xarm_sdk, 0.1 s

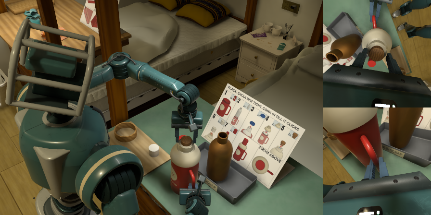R 405 -185 108, 57 64 -51, 75 -67 0, 12. L 437 -97 285, 0 -1 -100, -73 68 -1, 54. Base. Camera -194 -727 1156, 49 60 -63, 77 -63 0
right.set_servo_cartesian([405.1, -185.0, 108.0, 179.7, -59.3, 48.5])
right.set_gripper_position(96)
left.set_servo_cartesian([437.1, -97.1, 285.4, -179.6, -0.2, -133.1])
left.set_gripper_position(421)
base.move(0.0, 0.0, 0.0)

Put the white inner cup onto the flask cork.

right.set_servo_cartesian([405.1, -185.0, 107.7, 179.1, -59.6, 49.0])
right.set_gripper_position(0)
left.set_servo_cartesian([437.1, -97.2, 292.4, -179.6, -0.3, -133.2])
left.set_gripper_position(537)
base.move(0.0, 0.1, 0.0)
